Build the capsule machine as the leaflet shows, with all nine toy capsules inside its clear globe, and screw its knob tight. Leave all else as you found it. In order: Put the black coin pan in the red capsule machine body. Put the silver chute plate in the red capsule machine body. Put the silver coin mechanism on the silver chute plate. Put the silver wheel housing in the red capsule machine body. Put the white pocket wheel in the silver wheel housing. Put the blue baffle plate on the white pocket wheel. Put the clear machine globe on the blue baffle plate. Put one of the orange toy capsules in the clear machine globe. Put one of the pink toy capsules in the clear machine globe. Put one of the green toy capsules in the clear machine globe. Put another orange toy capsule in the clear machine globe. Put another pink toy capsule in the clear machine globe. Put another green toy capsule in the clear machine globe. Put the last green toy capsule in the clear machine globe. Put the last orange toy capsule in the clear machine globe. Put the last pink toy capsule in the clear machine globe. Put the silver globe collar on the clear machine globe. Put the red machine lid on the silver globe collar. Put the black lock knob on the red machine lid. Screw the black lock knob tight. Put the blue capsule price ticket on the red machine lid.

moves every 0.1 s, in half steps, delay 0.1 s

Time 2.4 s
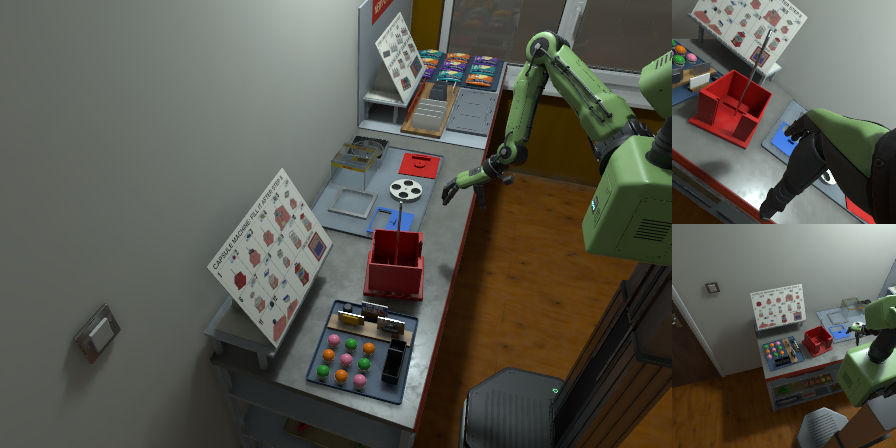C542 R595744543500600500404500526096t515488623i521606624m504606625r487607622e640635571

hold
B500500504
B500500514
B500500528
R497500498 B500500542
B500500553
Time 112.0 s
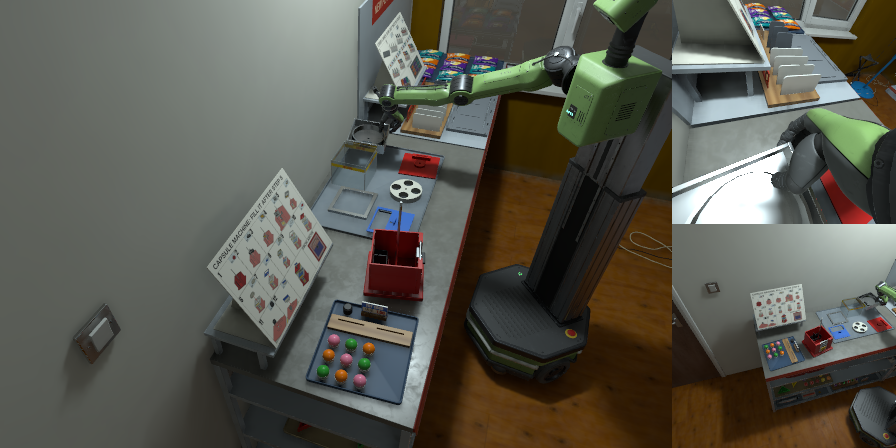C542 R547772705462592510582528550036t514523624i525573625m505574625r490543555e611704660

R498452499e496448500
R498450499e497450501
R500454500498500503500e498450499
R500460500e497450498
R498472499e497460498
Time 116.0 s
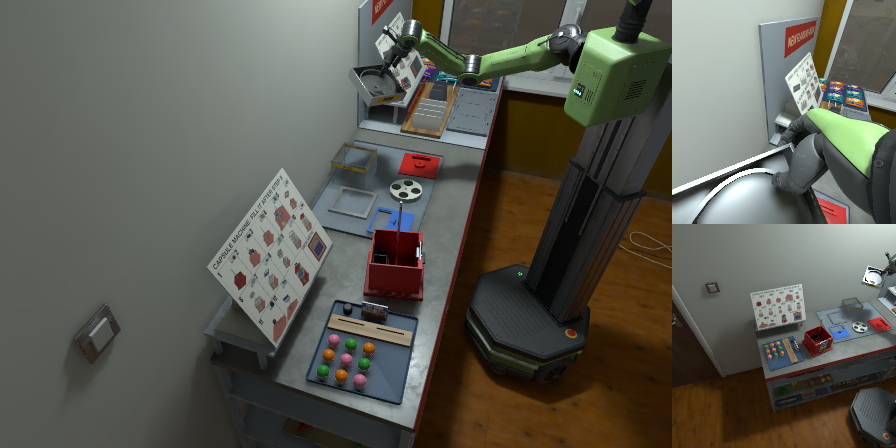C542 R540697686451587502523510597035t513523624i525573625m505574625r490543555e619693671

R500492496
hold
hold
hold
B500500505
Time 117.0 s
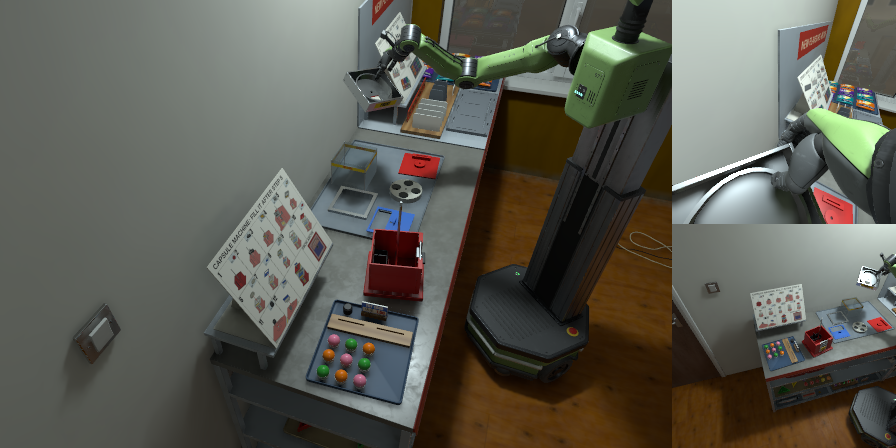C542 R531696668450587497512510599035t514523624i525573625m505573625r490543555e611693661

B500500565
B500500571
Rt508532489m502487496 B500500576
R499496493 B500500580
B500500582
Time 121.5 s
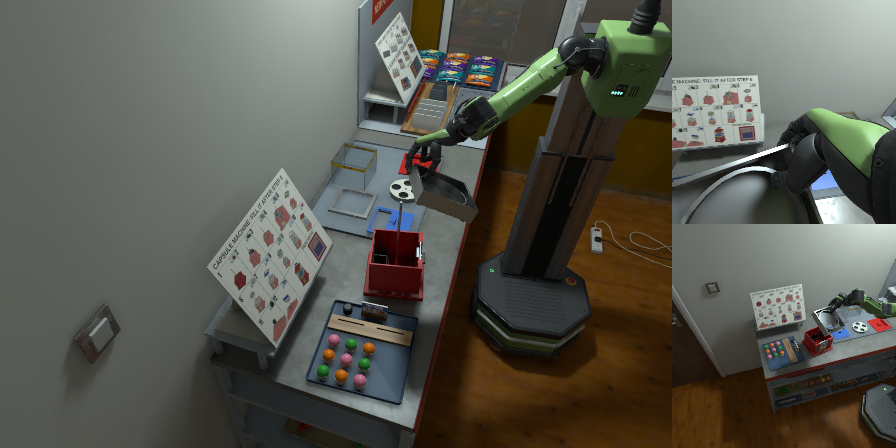C542 R553700522472587459428510569035t516523624i525573625m506573625r490543555e606697582

R502540497e499542497
R502534497e501536498
R504520497e501520498
hold
hold
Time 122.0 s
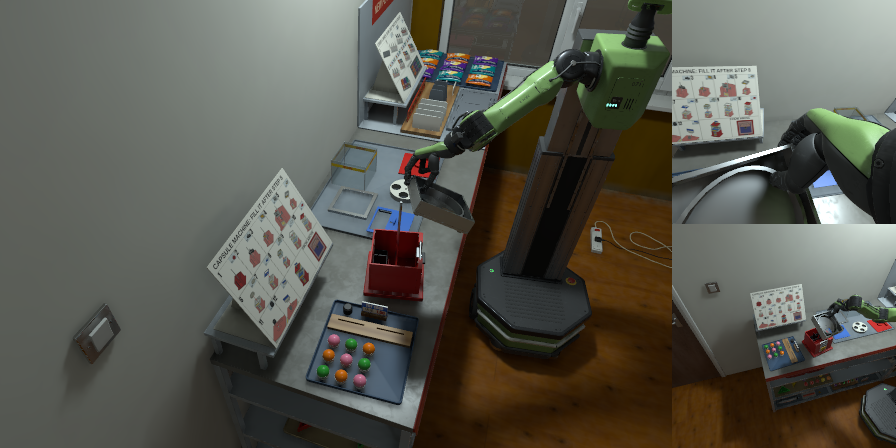C542 R553707521472587459428509569036t516522624i524573625m506573625r490543555e606705582

hold
hold
B500500501
B500500510
B500500526
R503496495t505532489i497479494 B500500545
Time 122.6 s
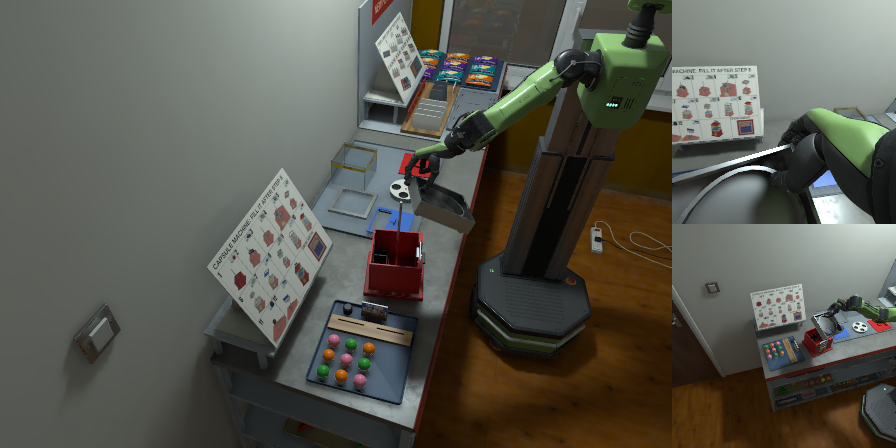C542 R554707519473587458427510568036t516522624i524573625m506573625r490543555e608705578

R505496491 B500500559
R507496492 B500500565
B500500563
B500500554
B500500540
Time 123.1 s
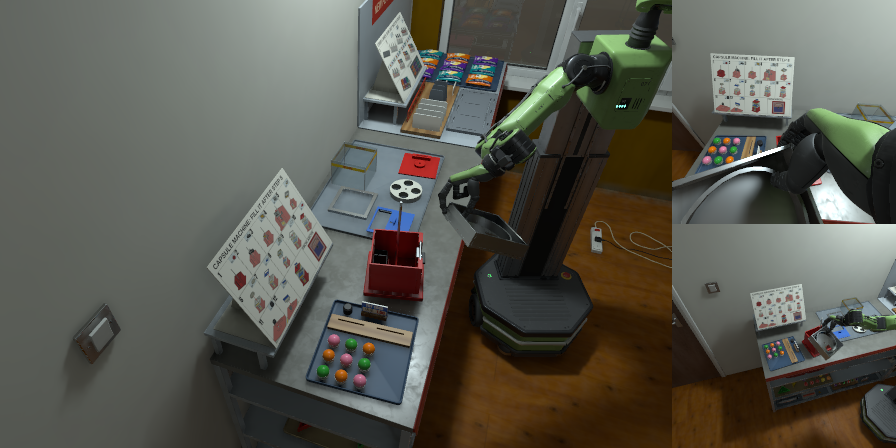C542 R580707485482587454414510551036t515523624i524573625m506574625r490543555e619705555

R500496500 B500500522
hold
R498496499
R500496500
hold
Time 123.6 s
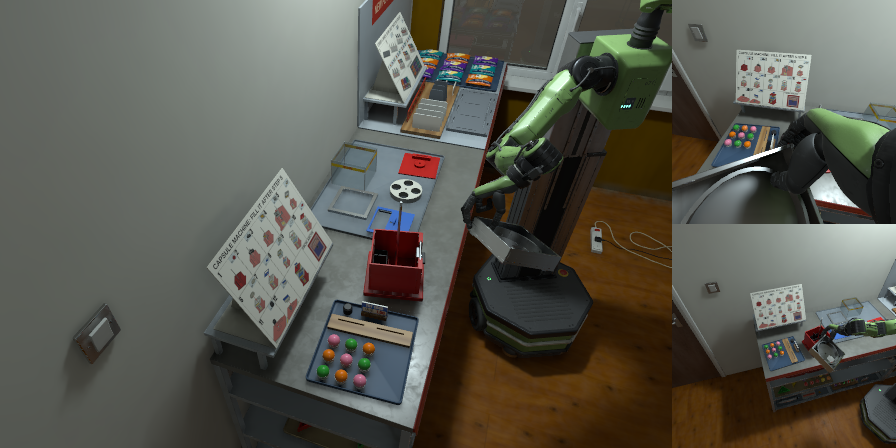C542 R587707478485587453412510546036t515523624i524573625m506574625r490543555e622705551

hold
R500496500499500497500
R488498500504500493500
R478498499509500489500e503478483
R471502495513500485500e507466479
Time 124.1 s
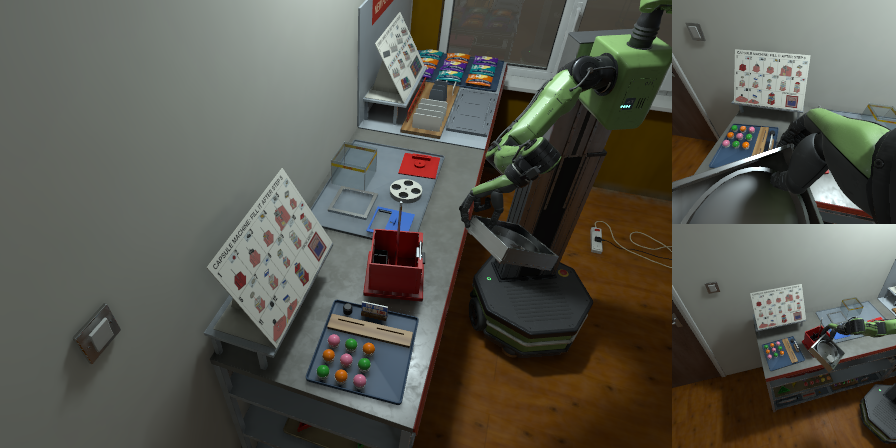C542 R585708479486588455412510547036t515523624i524573625m506574625r490543555e621704549

R468504496515500481500e506456476
R469514503517500478500e506462476
R465510510517502478500e503458479
R462506518514502478500e497454485
R459504528514504478500e494454490
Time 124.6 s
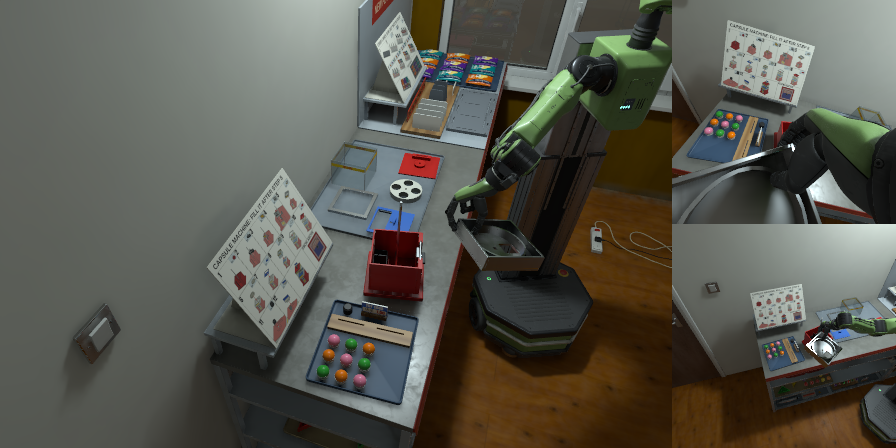C542 R577711480502596471415517550036t516523624i524573625m506574625r490543555e622694543

R452502540514506478500e489452496
R448500549512508479500e480450503
R447496550506508485500e479458509
R451492546502508492500e479468513
R461490538502508497500e482474515
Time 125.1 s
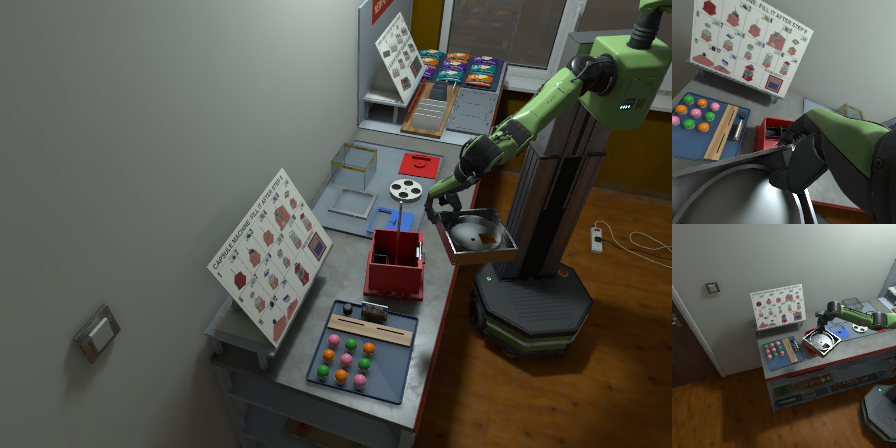C542 R564712492516597481422524557036t517522624i524573625m506573625r490543555e617684544

R472492530501506498500
R484494516
Rt502531489i496478493
hold
hold
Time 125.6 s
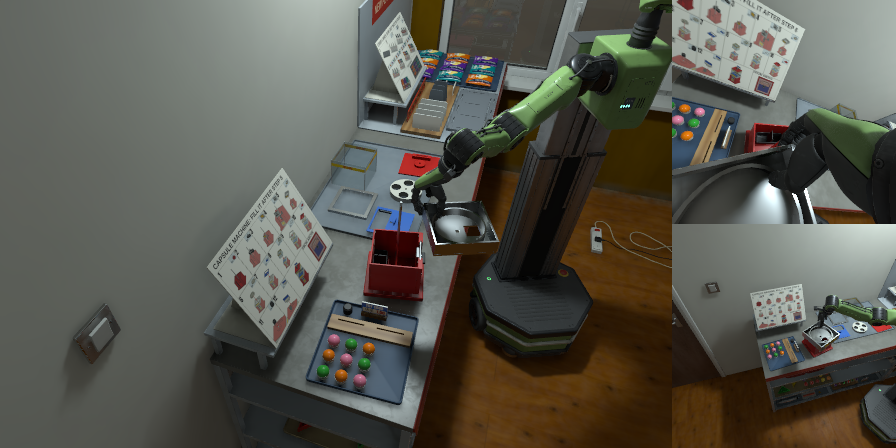C542 R559711497516597481424524560036t518522624i524573625m506573625r490543555e615682546

hold
hold
R503494499
R504494500t501532489i497479494m502488496
hold
hold
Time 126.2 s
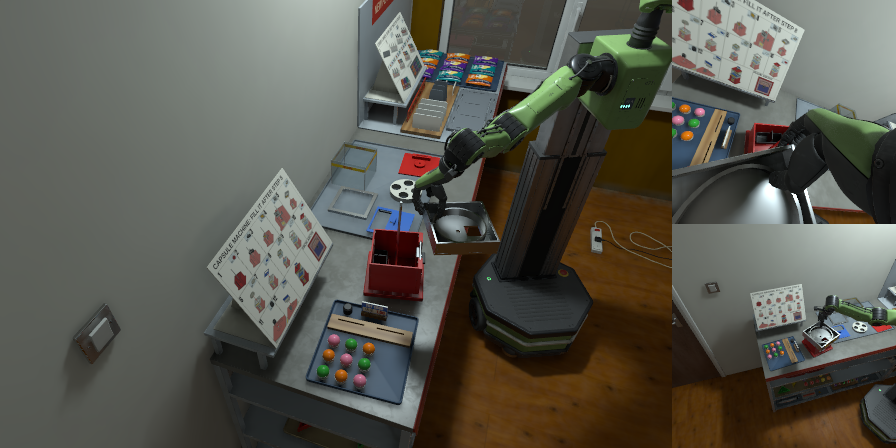C542 R559711497516597482424524560036t516522624i524573625m506573625r490543555e615682546

hold
R485492519499504497500
R470488538502508497500
R454490557502510497500
R449494563502510497500
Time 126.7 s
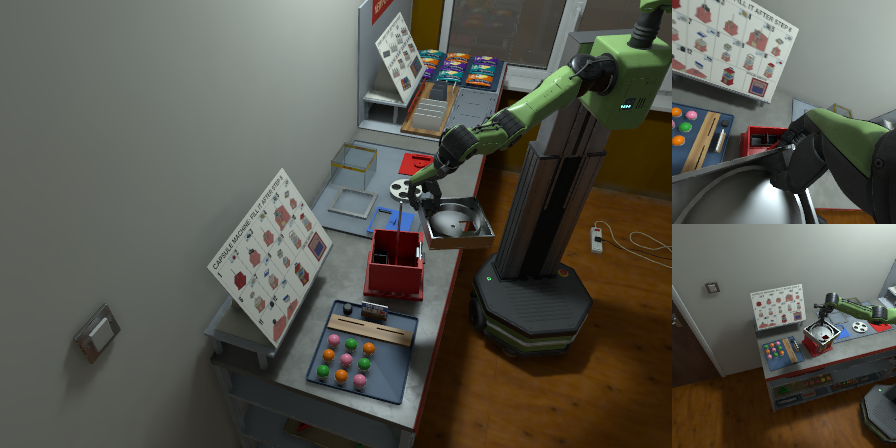C542 R554710504516597482427524564036t516522624i524573625m507573625r490543555e612679549

R446496568500512496500
R448496569500512496500
R449498570501512498500
R452498569501510498500
R457500565498510499500
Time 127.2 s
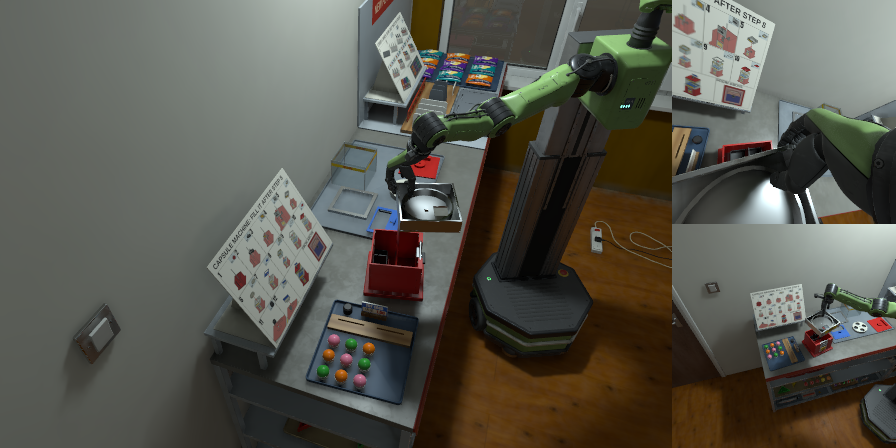C542 R540711521516597482434524571036t516522624i524573625m507573625r490543555e607674557

R461500561498510499500
R469500551498508499500
R476498544500506500500
R483498534500504500500
R488498525498504499500
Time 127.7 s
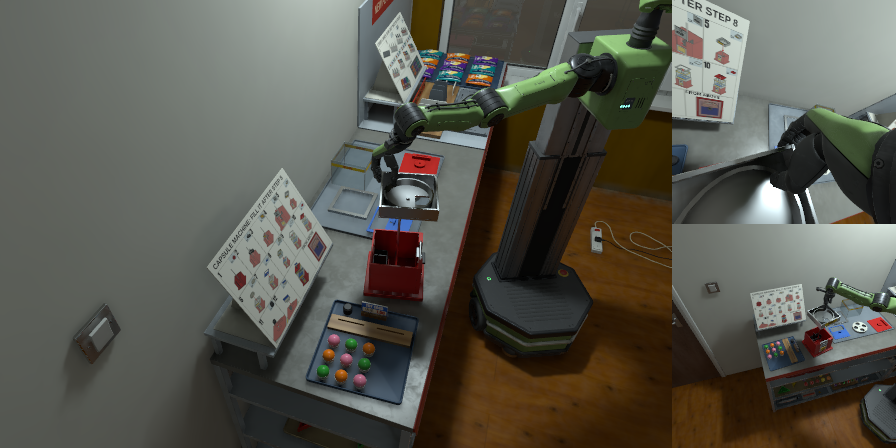C542 R532711534515597481439524576036t516522624i524573625m507573625r490543555e603670562

R495498513
hold
R502496501500500500500
hold
hold
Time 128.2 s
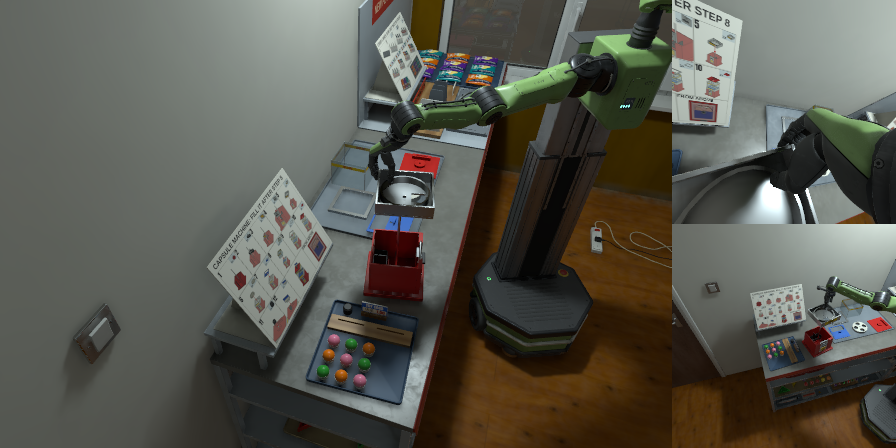C542 R530711536515597481440524576036t516522624i524573625m507573625r490543555e603670563

hold
hold
hold
R503498499
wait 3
R499502502497504501500
R495506502496506503500
R496504503
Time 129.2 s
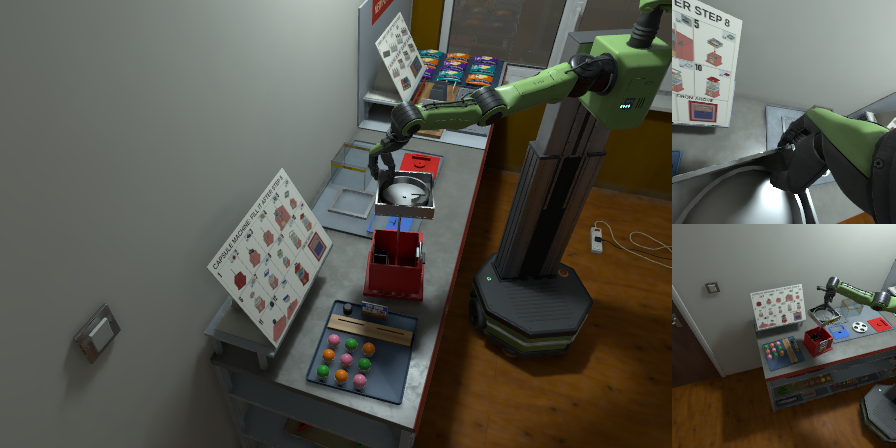C542 R530712536514597480441524577036t516522624i524573625m507573625r490543555e603670563

hold
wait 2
R502496501
hold
R502498501498502499500
R503500502
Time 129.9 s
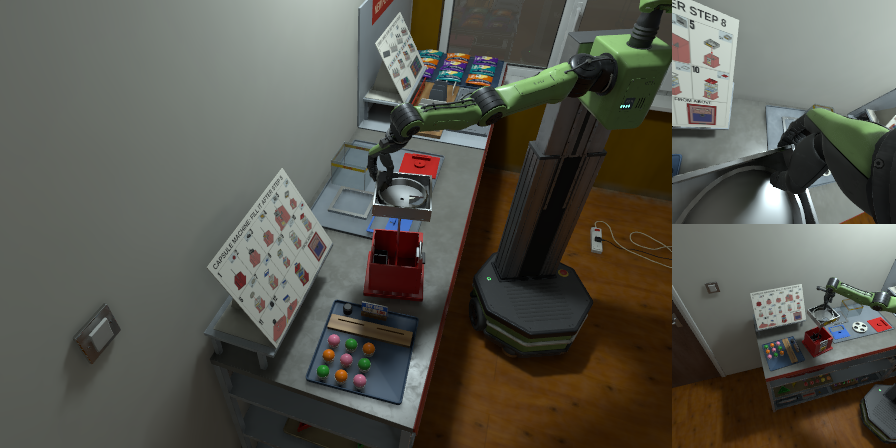C542 R529713536513597480442524578036t516522624i524573625m507573625r490543555e603670563

R503502502
hold
R503500499
R504500497
R501500498
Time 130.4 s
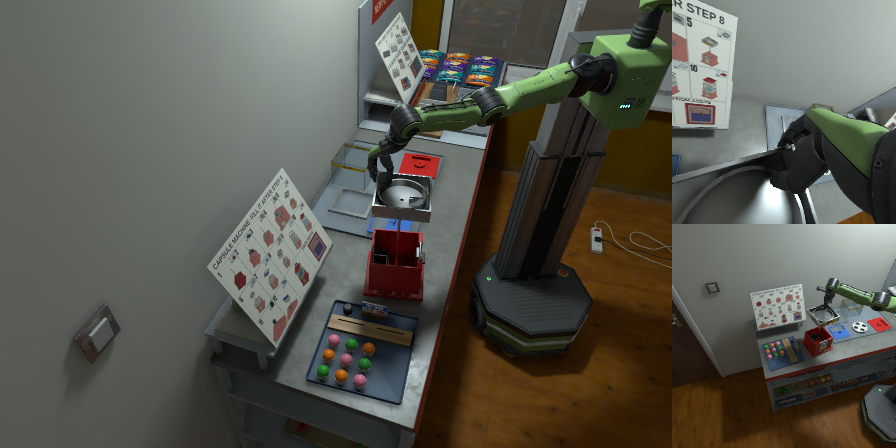C542 R530714536513597480442524578036t516522624i524573625m507573625r490543555e603670562

R499500502
R501504503
R502506501
R503508499
R503508502
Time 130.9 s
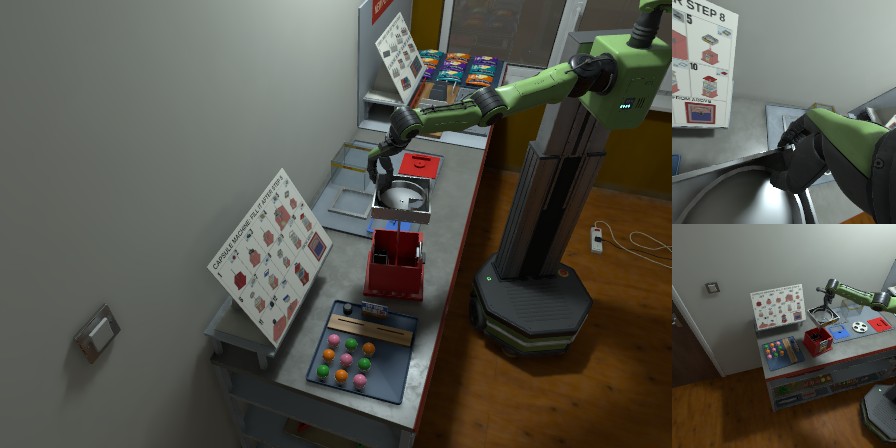C542 R529716536513597480442524578036t516522624i524573625m507573625r490543555e603671562

R503504504499500497500e501500498
R503500504e502490497
R502498501
R505500498
R503498499
